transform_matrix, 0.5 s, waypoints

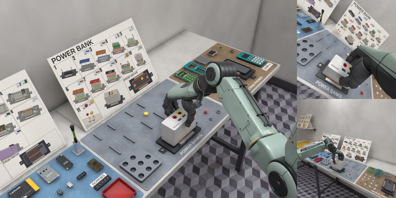R 530 -67 914, 0 0 -100, 98 19 0, 51, tips 20 19 148, 27 89 150, 5 89 149, -16 89 145. Base. Camera -53 497 1665, 62 -46 -64, -62 -79 -3
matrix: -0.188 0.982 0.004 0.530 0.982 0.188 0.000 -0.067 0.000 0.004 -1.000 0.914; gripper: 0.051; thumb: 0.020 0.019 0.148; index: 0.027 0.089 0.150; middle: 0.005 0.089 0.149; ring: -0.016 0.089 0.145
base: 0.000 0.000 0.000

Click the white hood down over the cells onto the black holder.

matrix: -0.189 0.982 -0.003 0.529 0.982 0.189 0.004 -0.066 0.005 -0.003 -1.000 0.911; gripper: 0.037; thumb: 0.023 0.058 0.137; index: 0.027 0.068 0.145; middle: 0.006 0.078 0.147; ring: -0.016 0.085 0.145
